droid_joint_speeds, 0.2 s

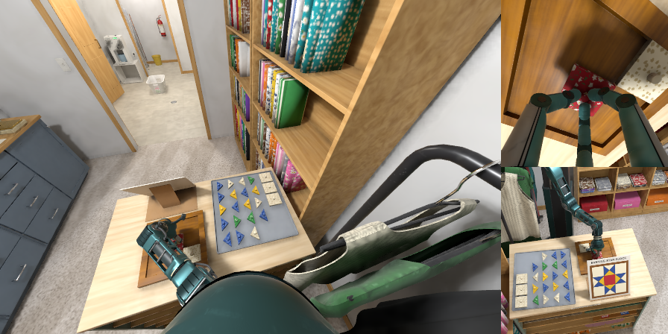R joints -52 25 65 -27 -60 -134, 417 361 884, 0 0 -100, -97 -23 0, 15, tips 0 -15 151, 13 8 152, -14 8 152. Torso joints 811. Base. Camera 111 -1 1707, 69 -1 -72, -2 -100 0

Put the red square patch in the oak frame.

[0.00, -0.02, 0.31, 0.07, -0.26, -0.15, 0.86, 0.000, -0.011, 0.001, 0.013, 0.010, 0.001, -0.011, 0.003, 0.001, 0.000, 0.000, 0.000, 0.00]
